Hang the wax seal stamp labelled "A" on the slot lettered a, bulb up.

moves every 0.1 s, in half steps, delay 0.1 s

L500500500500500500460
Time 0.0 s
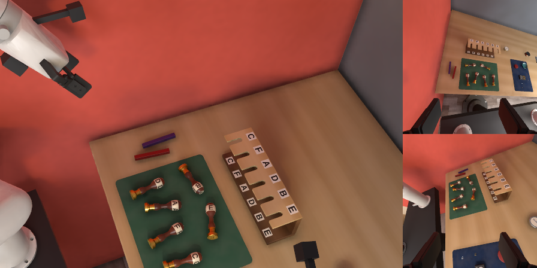C554 R536699317468570564595526518089e473635214 L450671404559581504540475412089e376661311

L508514496502502500460
L522538488504504500460
L538564479506506500468
L548582473508510500500
L551592471510510500500e484538478
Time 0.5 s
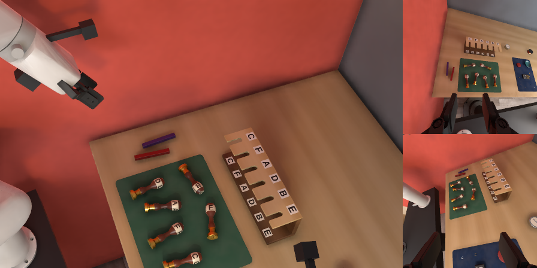C554 R536699317468570564595526518089e473635214 L456680401559581504537478410042e374664309

L553596471510510498500e482536480
L553598469512510498500e476530488
L553598471512510498500e472520501
L553596471512510498500e474504510
L554598473510512498500e478486522
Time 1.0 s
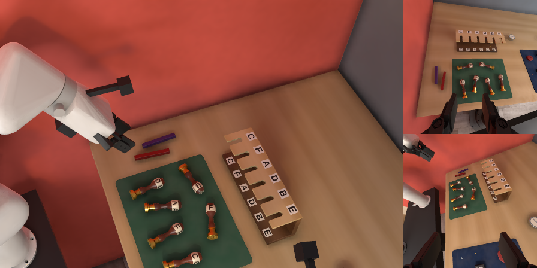C554 R536699317468570564595526518089e473635214 L470705394560580506528486405042e369670307

L554600473510512498500e487464536
L554598475510510498500e501440550
L552598477512510498500e525418566
L552600477512510498500e560400583
L546590481510510498500e584406584
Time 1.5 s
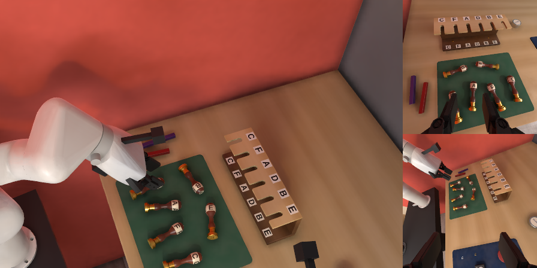C554 R536699317468570564595526518089e473635214 L484731387561579507518495402042e370657318

L536576487508508498500e595428574
L524556494506504498500
L516538496504502498500
L510518498
hold
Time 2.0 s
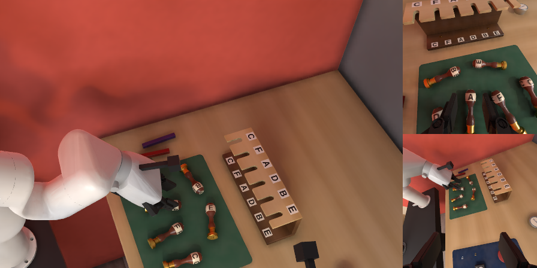C554 R536699317468570564595526518089e473635214 L491746385562578508512500401042e390641333

hold
L502502500
L508518500
L514536500
L514540500
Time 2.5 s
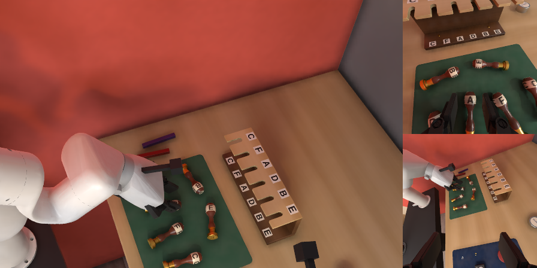C554 R536699317468570564595526518089e473635214 L493749385562578508513500401042e394640335

L510532498500502500500
L506522500
L502514500
hold
L498504498500500502490
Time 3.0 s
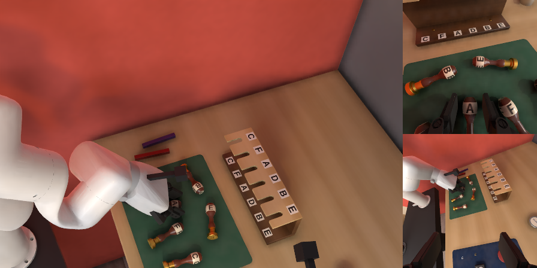C554 R536699317468570564595526518089e473635214 L495755385563578508512500401042e404640337

L498504498500500502490
L498504498500500500490
L498506500500500500490
L500506502498500500490
hold
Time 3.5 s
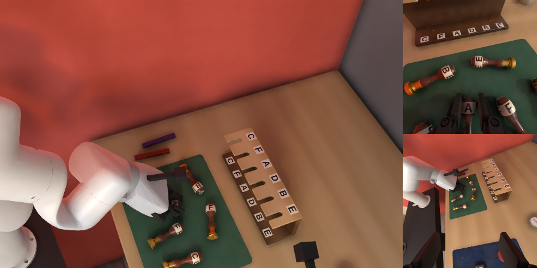C554 R536699317468570564595526518089e473635214 L494755385562578507512500401024e404640337

L500506502500500500497
hold
hold
L500480502
L500450502
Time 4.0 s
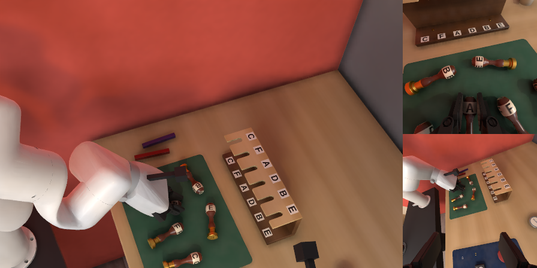C554 R536699317468570564595526518089e473635214 L494755385562578507512500401023e404639337

L504416502500500500500
L508406502
L526406508
L544424511500498498500
L568450521504490490500
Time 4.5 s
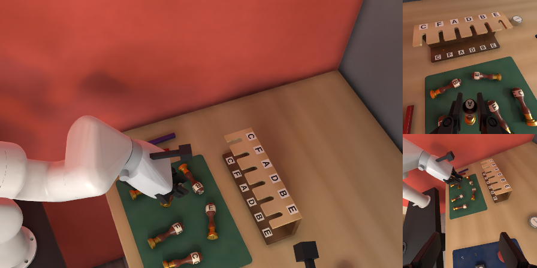C554 R536699317468570564595526518089e473635214 L498734386562578507512500401023e386641336

L585474526506482480500e579470567
L583494526506478480500e599476564
L570500523506480482500e594498518
L564500515504482484500e581520462
L562502515504482486500e573534433
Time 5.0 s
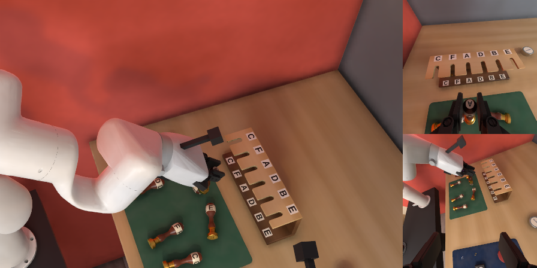C554 R536699317468570564595526518089e473635214 L518729392571567521527501404023e404637344

L552506513504484488490e565540433
L536508511502490492500
L522504508502494494500
hold
L502500498
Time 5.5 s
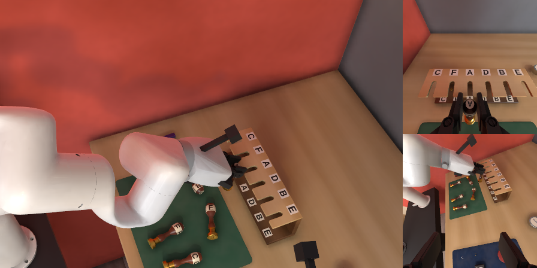C554 R536699317468570564595526518089e473635214 L528730395574561529537500407022e418645331

hold
hold
hold
hold
L502500502504500490500
L506500504508500478500
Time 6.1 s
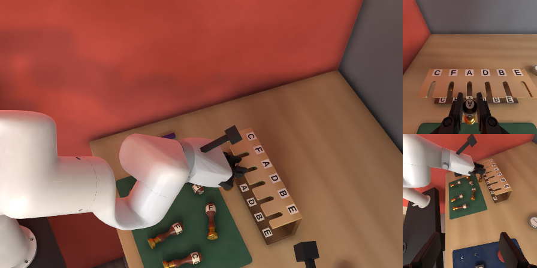C554 R536699317468570564595526518089e473635214 L528730395575560529537500407022e418646330

L510496502511500472500
L510494506512500474500
L514494508508500482500
L522498512
L528500513
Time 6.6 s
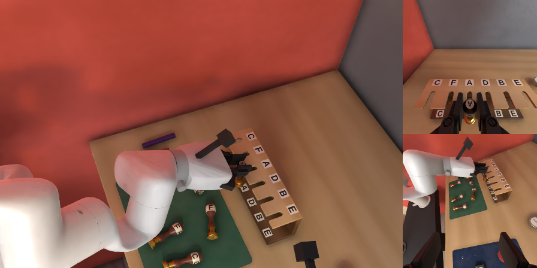C554 R536699317468570564595526518089e473635214 L532729397585541534537500407022e421662311

L530500511e526498516
L526500510
L522500510
L514506504
L506510502
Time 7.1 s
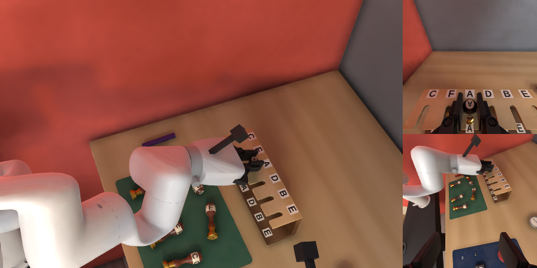C554 R536699317468570564595526518089e473635214 L538730399585542533537500407022e428663313

L502508500
hold
L500502500
hold
hold
L500500500
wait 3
L500500500500500500519
hold
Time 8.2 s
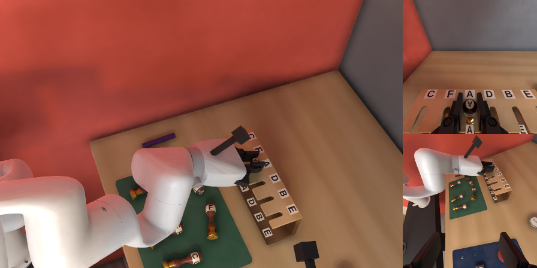C554 R536699317468570564595526518089e473635214 L539731399585542534537500407022e429664313

hold
hold
L492496498
L474488488
L450476479
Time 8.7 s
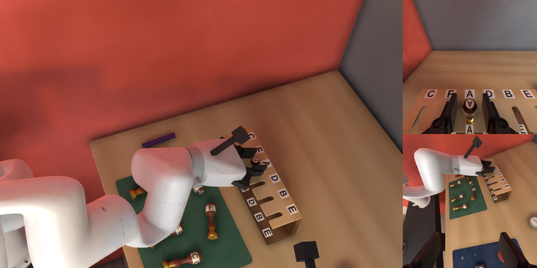C554 R536699317468570564595526518089e473635214 L538731399585542534537500407042e428664313

L427464469
L415458468e392468492
L415460468e388472498
L434468475
L464484487
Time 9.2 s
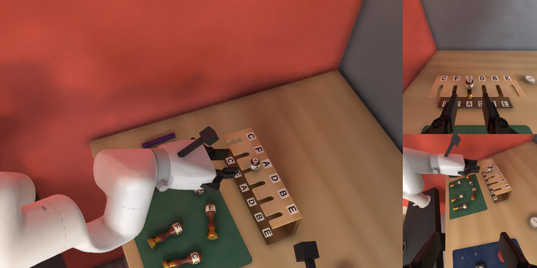C554 R536699317468570564595526519089e473635214 L520722392585542533537500407042e406657310

hold
hold
hold
hold
hold
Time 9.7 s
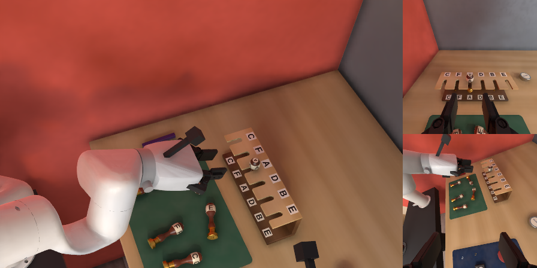C554 R536699317468570564595526518089e473635214 L516720390585542533537500407042e399657310

hold
hold
hold
hold
hold
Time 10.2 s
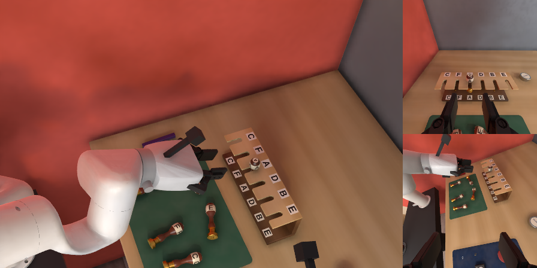C554 R536699317468570564595526518089e473635214 L516720390585542534537500407042e399657310

done
